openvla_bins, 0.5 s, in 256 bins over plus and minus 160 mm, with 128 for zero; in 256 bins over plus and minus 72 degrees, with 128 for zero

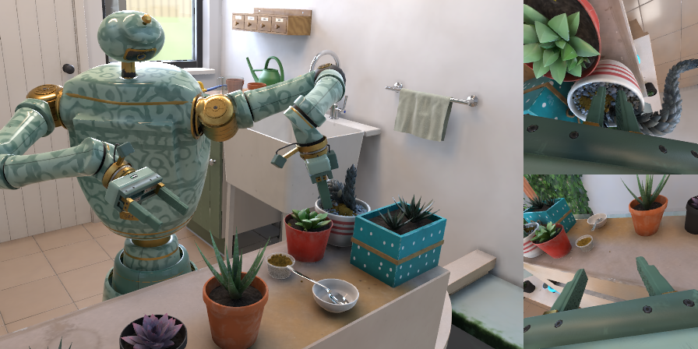R -185 82 919, 79 56 -24, -46 29 -84, 74. L 150 62 1067, 27 90 34, -3 -34 94, 16. Camera 476, 4 -94 -33

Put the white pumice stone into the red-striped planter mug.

128 128 128 128 128 128 171 125 95 120 128 128 128 70
